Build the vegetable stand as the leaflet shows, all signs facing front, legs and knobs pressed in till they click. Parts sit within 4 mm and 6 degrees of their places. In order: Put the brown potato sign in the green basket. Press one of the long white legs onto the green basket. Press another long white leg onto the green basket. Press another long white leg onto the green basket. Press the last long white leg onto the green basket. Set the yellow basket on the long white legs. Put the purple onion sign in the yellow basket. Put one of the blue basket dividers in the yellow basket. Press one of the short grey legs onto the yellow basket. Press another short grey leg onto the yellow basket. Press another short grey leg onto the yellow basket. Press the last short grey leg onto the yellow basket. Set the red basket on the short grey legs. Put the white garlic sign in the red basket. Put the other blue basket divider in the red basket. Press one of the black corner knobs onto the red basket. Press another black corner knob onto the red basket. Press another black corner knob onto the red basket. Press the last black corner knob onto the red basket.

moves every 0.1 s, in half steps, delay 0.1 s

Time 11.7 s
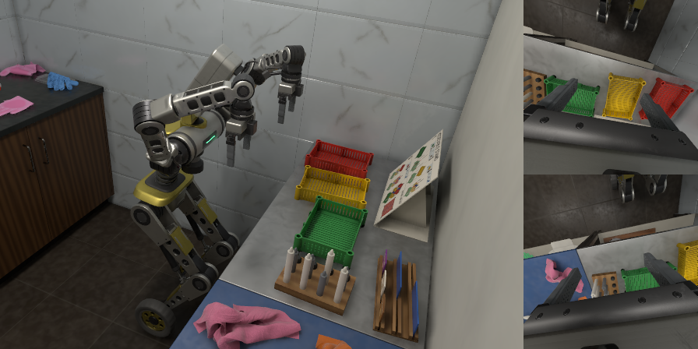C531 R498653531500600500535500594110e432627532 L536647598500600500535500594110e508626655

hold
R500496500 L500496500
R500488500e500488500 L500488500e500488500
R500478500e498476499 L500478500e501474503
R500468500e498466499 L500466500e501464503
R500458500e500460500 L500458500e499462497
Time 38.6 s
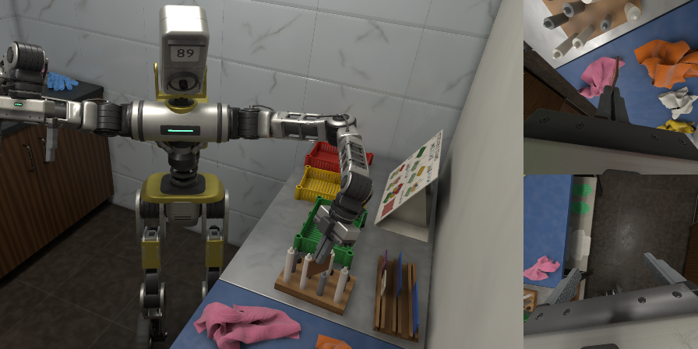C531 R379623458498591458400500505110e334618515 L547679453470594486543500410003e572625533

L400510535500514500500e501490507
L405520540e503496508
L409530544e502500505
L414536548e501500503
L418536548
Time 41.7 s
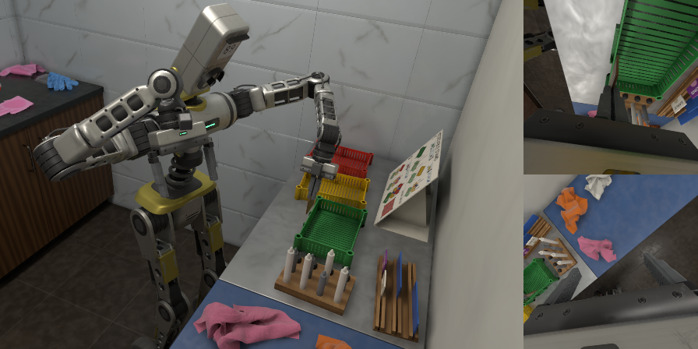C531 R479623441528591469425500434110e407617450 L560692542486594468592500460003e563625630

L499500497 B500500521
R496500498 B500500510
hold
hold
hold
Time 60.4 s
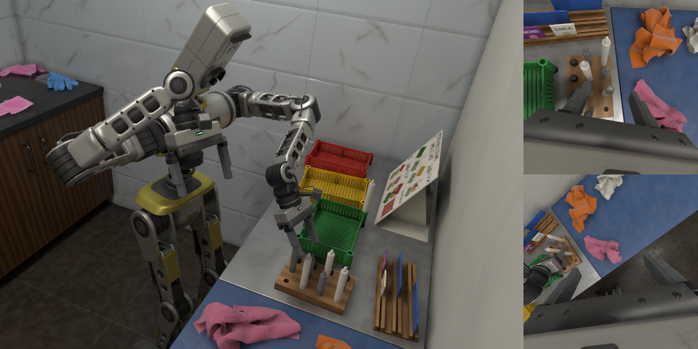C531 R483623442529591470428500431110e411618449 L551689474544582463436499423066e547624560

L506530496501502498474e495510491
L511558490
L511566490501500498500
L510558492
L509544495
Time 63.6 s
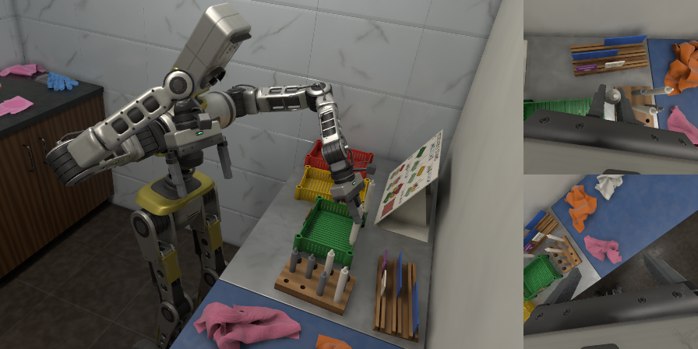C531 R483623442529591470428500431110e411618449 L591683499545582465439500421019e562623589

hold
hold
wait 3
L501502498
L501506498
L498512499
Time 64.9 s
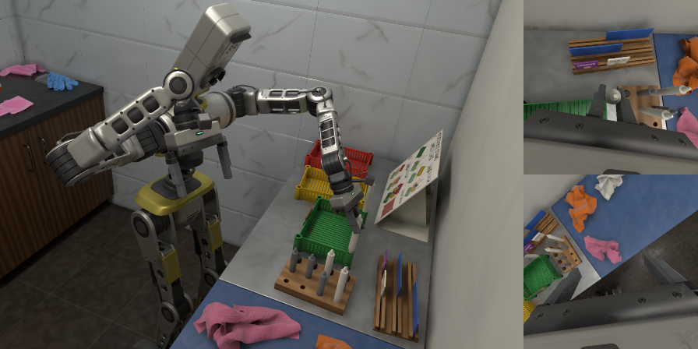C531 R483623442529591470428500431110e411618449 L592691499546582465439500421019e563626588

L500512500
L500512500
L500512500
L500512500
L500510500
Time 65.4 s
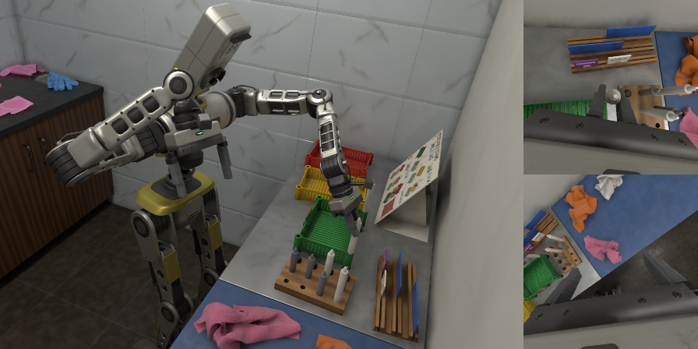C531 R483623442529591470428500431110e411618449 L592694499546582465439500421019e563628587

L500510500
L500516500
L500520500
L502526501
L502530501
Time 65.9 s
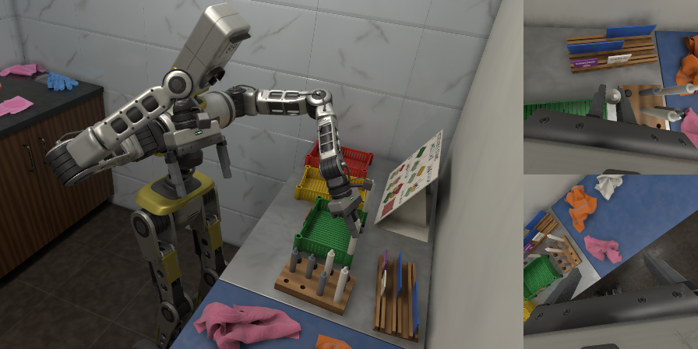C531 R483623443529591470428500431110e411618449 L592695499546581465439500421019e563628587

L502534501
L502538501
L503504499
hold
hold
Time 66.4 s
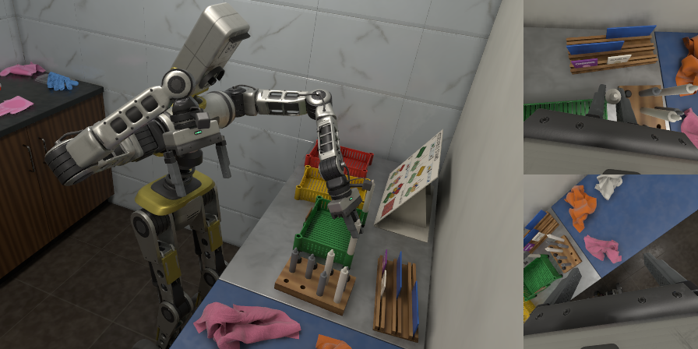C531 R483623442529591470428500431110e411618449 L592695499546581464439500421019e563629587

hold
hold
L500504500
L500502500500500500500
hold
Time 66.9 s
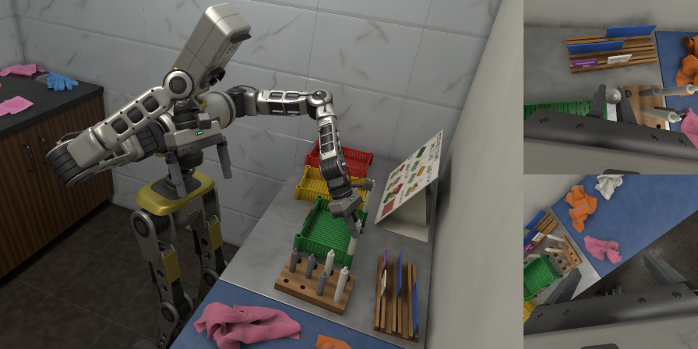C531 R483623442529591470428500431110e411618449 L592695499546581464439500421019e563629587

hold
hold
L500500500500500500500
hold
hold
hold
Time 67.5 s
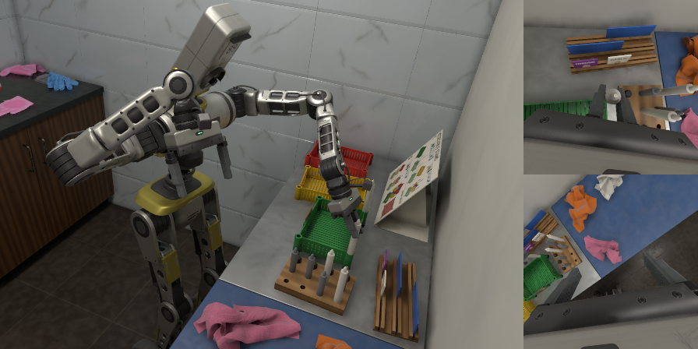C531 R483623442529591470428500431110e411618449 L592695499546581464439500421019e563628587

L501500498500500500521
hold
L500500500
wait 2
L499480502501500503500
L499456502503498503500
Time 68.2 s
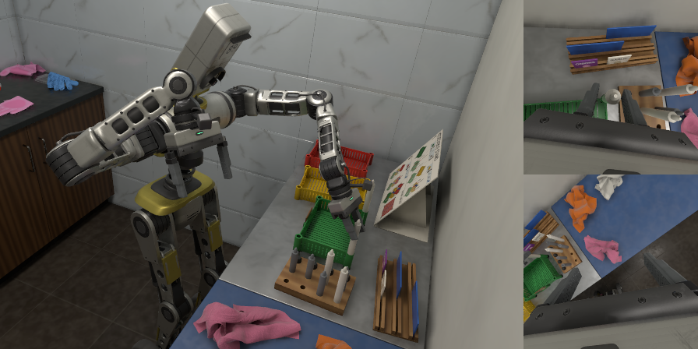C531 R483623442529591470428500431110e411618449 L592695499546581464439500421040e563628588

L486438507502492501500
L468432512500486500526
L446448504500482500500
L426474488500480500500
L429492458502480501500e469482433
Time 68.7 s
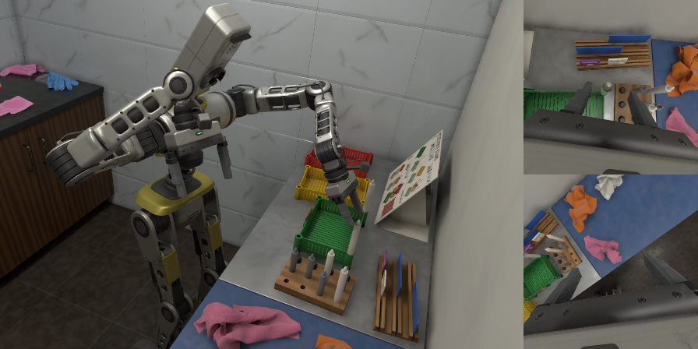C531 R483623442529591470428500431110e411618449 L585680501548582469447500415066e561620588

L445498428502482501500e457494407
L453506415500488500500
L455518416
L468536441
L484554473
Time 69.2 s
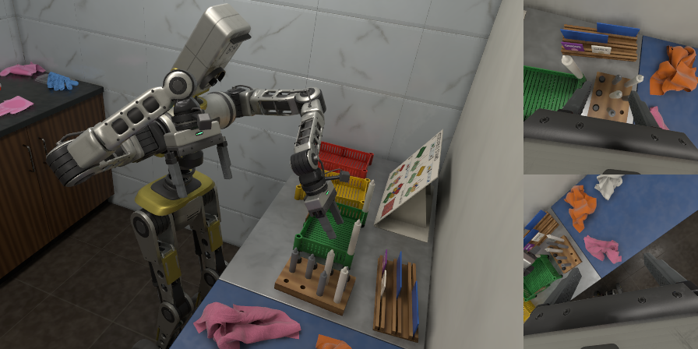C531 R483623442529591470428500431110e411618449 L569681482552582477459500409066e550621565

L496544494
hold
L500502500
hold
L502502501500500500474
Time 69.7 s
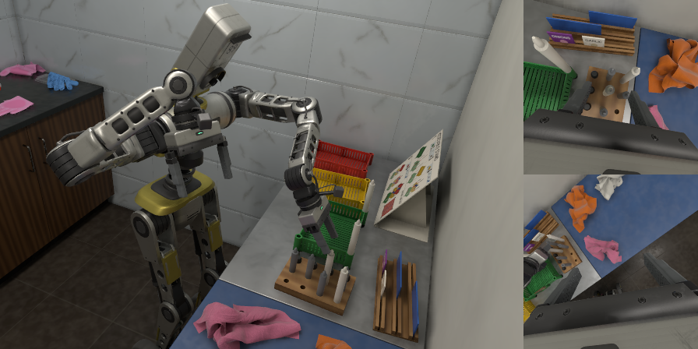C531 R483623442529591470428500431110e411618449 L567689479552582476458500409066e549626561

L505524498
L511552494
L514564493501500498500e494534484
L512560492e492530488
L509546495e494526489
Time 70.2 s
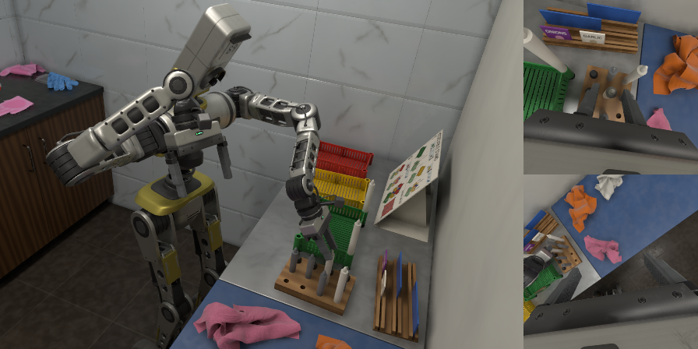C531 R483623442529591470428500431110e411618449 L570700478552582477458501409040e548633559

L506534496
L503518497
hold
hold
L500498500500500500460
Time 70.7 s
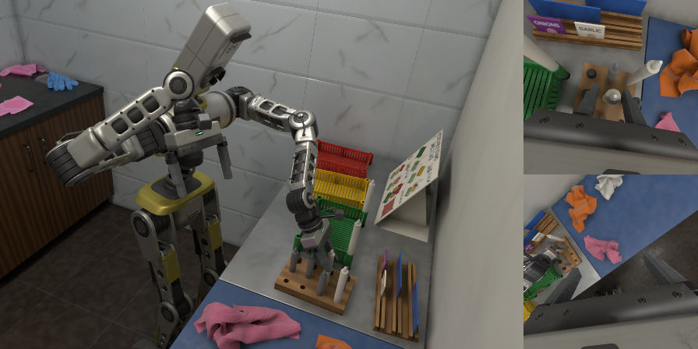C531 R483623442529591470428500431110e411618449 L571706477553582476458501409040e547636558

hold
hold
hold
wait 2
L499470502500498500500
L501440507498494499500
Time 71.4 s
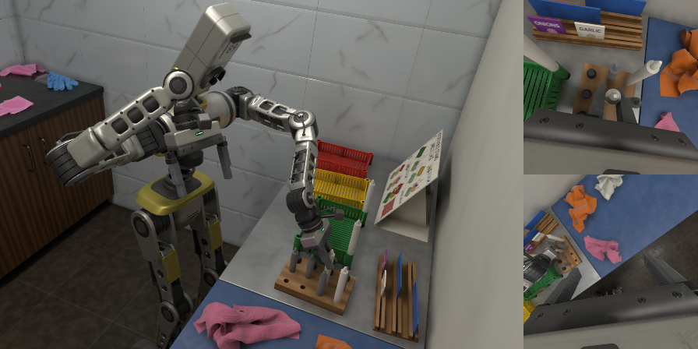C531 R483623442529591470428500431110e411618449 L571705477553582477458501409019e547635558

L506432536498482499500
L508438570500472500500
L509450595502468501500e528448555
L510466608502466501500e529454562
L510480612502466501500e529464566
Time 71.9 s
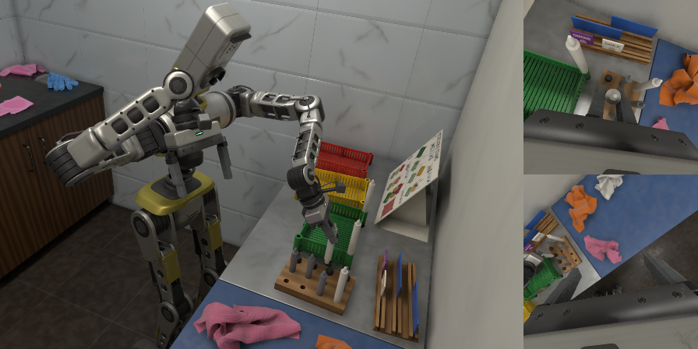C531 R483624442529591470428500431110e411618449 L572689493557581487479500402019e554622570

L509488614502466501500e528474568
L506496617502466501500e525480569
L504500616502466501500e522486567
L504502616502466501500e518486570
L504502616500466500500
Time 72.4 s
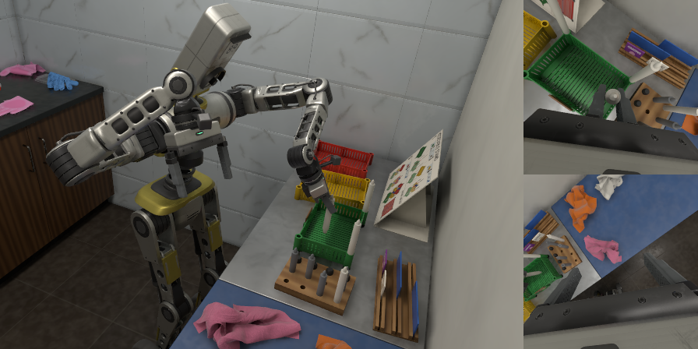C531 R483624442529591470428500431110e411618449 L574686525557582506510500400019e560616589

L504500616500466500500
L504498616501466503500
L506494617501466503500
L508488616502466501500
L509480614502466501500e492496589
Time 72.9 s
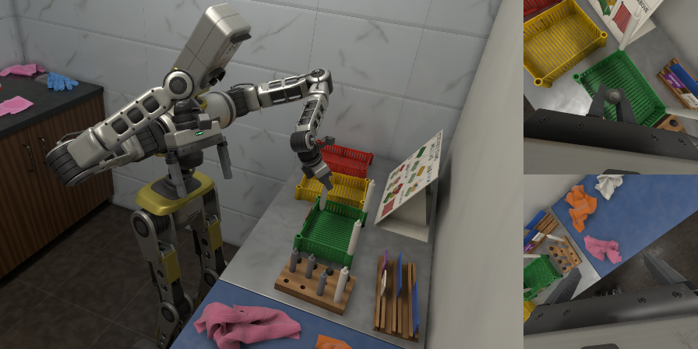C531 R483623442529591470428500431110e411618449 L575685556552582522540499409019e562616613

L509482605502466501500e487498585
L505510575502474501500
L502540543502482501500
L502532519503490499500
L500512504
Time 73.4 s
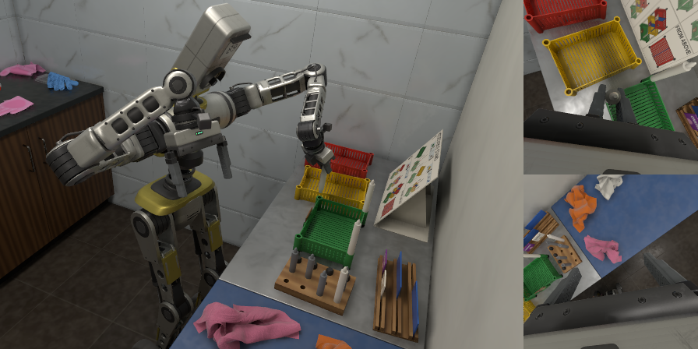C531 R483623442529591470428500431110e411618449 L576687577545582535561500421019e561619625

hold
hold
hold
L501504498
L502508496
L500512496
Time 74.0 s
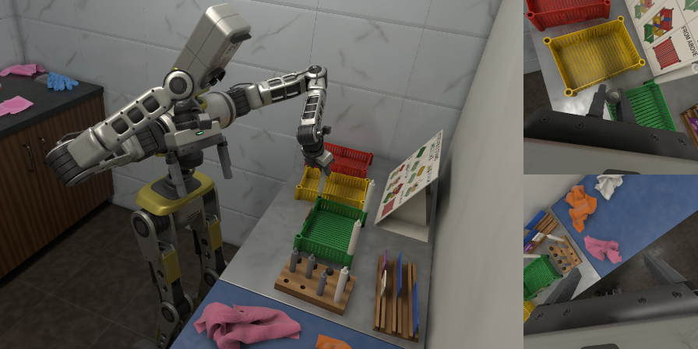C531 R483623442529591470428500431110e411618449 L576688577545582535561500421019e562619624

L499512497
L500510500
L499510502
L499512502
L500512500
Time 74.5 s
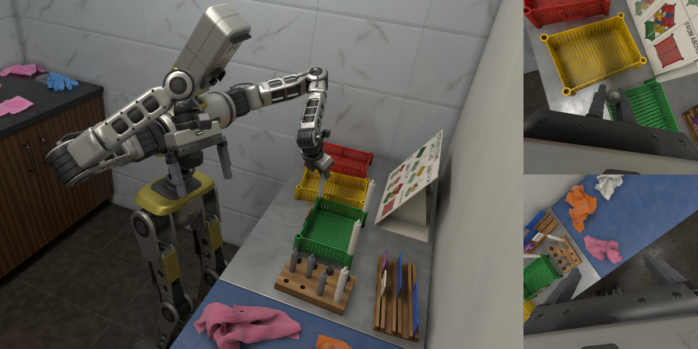C531 R483623442529591470428500431110e411618449 L576691576545582535561500421019e562620623

L500512500
L500510500
L500510500
L500512500
L500512500
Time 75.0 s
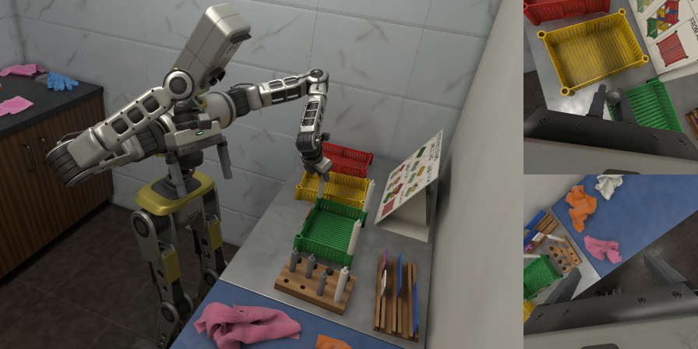C531 R483623442529591470428500431110e411618449 L576694576545582536561500421019e563622622

L500514500
L500518500
L500522500
L500526500
L502502501
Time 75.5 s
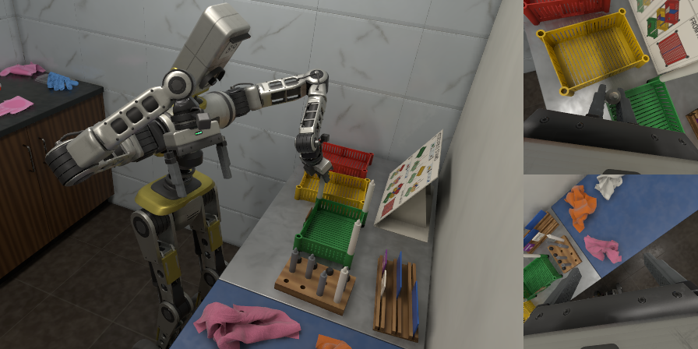C531 R483623442529591470428500431110e411618449 L576695576546581536561500421019e563622622

hold
hold
hold
hold
hold
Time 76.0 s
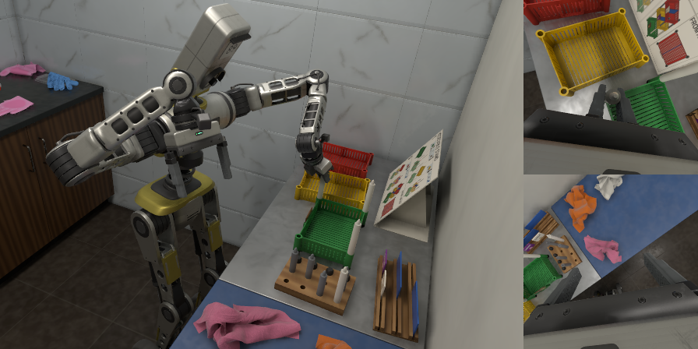C531 R483623442529591470428500431110e411618449 L577695576546581536561500421019e563622622

hold
hold
hold
hold
L498502499500500500521
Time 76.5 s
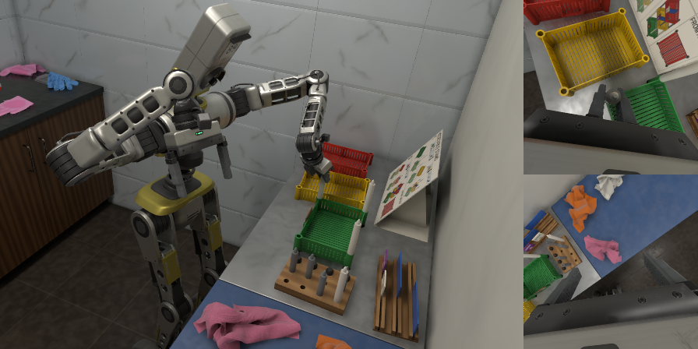C531 R483623442529591470428500431110e411618449 L577695576546582536561500421019e563622622

L498502499499500502500
hold
hold
hold
L500480500
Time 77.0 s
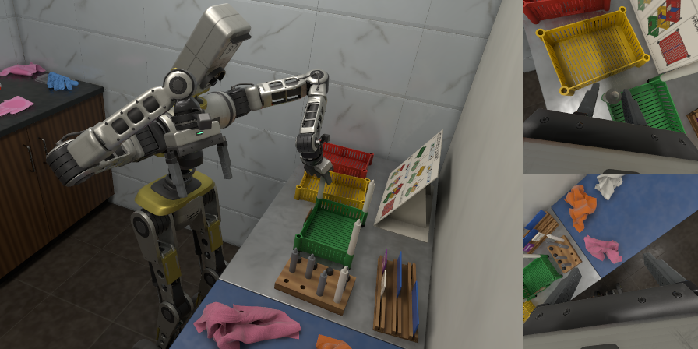C531 R483623442529591470428500431110e411618449 L576695576545582535561500421040e563622623

L500452500
L492434490501510498500
L482428472501524498526
L470438451502532496500
L458456432502536496500e494460451
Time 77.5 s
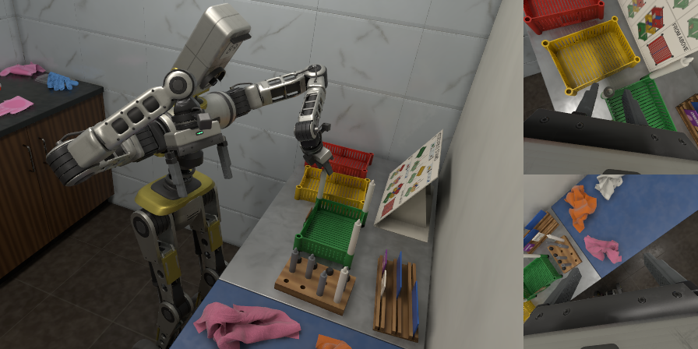C531 R483623442529591470428500431110e411618449 L574680572550581530551500414066e561615622

L463470419502536496500
L478476409502536496500
L492482402502536496500
L502484400500536496500
L509486399499538497500
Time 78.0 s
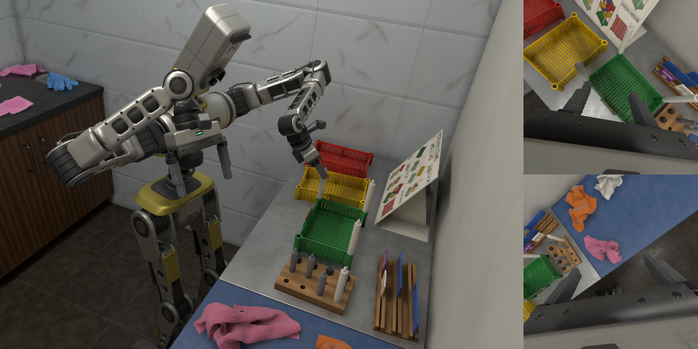C531 R483623442529591470428500431110e411618449 L567673548560579512519500402066e560609604

L511488399499538497500e492494450
L516488399500536496500
L517488400498536495500
L519490401497538497500
L520492399497538497500
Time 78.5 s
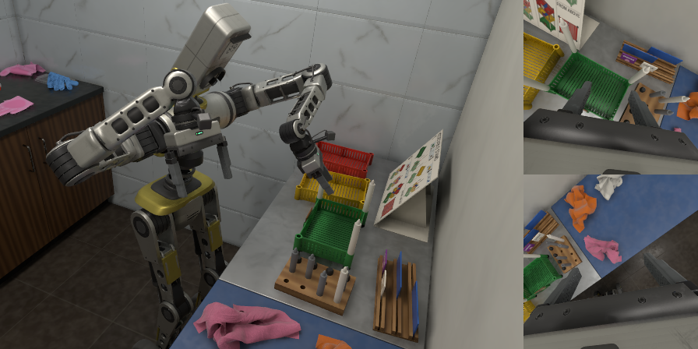C531 R483623442529591470428500431110e411618449 L571669520563577490484500401066e558609591

L518494398498538495500
L516498399498536495500
L514502398497536497500e491516458
L511506399497538497500
L506514401495538496500
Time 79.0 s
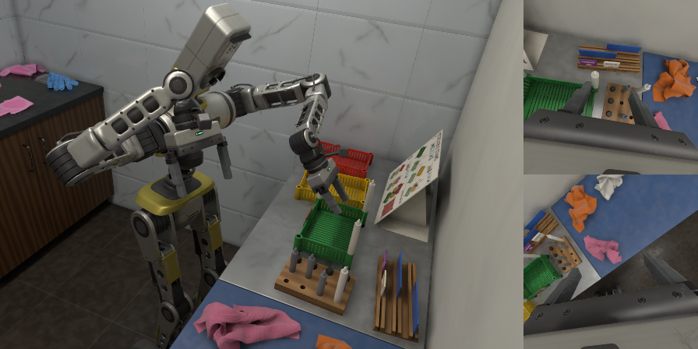C531 R483623442529591470428500431110e411618449 L575669492558575467451500413066e555614578

L503524402495536496500
L499536407497536497500
L494544412496538498500
L493554433495532497500
L497566463496524498500e499544484
